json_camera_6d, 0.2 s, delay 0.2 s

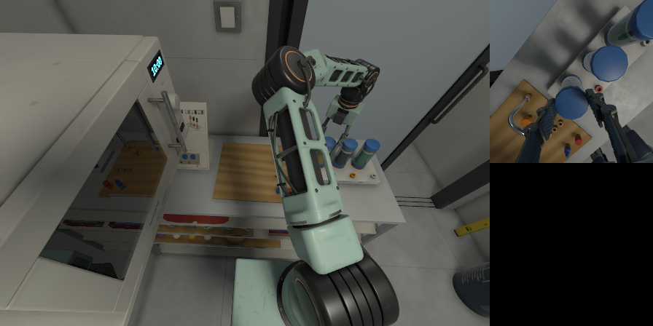R 338 -88 805, 0 60 80, 82 46 -35, 56. Base. Camera 759, 0 -61 -79
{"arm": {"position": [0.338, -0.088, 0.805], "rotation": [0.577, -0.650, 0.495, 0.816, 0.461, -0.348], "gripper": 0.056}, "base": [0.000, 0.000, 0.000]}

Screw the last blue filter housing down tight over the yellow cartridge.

{"arm": {"position": [0.338, -0.086, 0.805], "rotation": [0.581, -0.647, 0.495, 0.814, 0.456, -0.360], "gripper": 0.068}, "base": [0.000, 0.000, 0.000]}
